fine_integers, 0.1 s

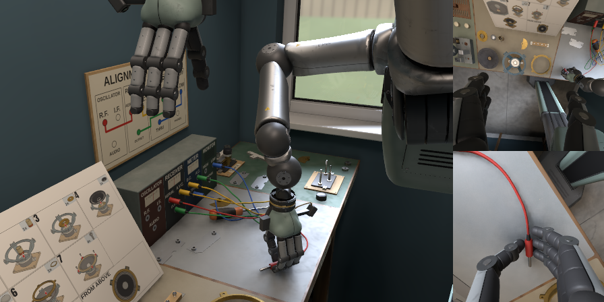R 318 -41 18, 0 0 -100, -78 63 0, 12, tips 0 -15 145, 23 13 147, 0 15 147, -23 14 147. L 402 273 494, 0 0 -100, 0 -100 0, 126, tips 0 76 145, 23 -74 147, 0 -74 147, -23 -74 147. Base. Camera 139 767 622, 34 -87 -37, -93 -36 0
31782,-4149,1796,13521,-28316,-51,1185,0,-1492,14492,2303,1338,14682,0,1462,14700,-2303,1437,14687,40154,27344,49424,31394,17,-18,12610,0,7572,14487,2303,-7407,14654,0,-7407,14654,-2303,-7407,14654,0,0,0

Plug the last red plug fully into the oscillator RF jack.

31836,-4284,1479,13484,-28324,42,0,0,-1190,14464,2303,1021,14674,0,1072,14689,-2303,1103,14682,40211,27312,49416,31408,16,-42,12610,0,7572,14487,2303,-7407,14654,0,-7407,14654,-2303,-7407,14654,25,3,1
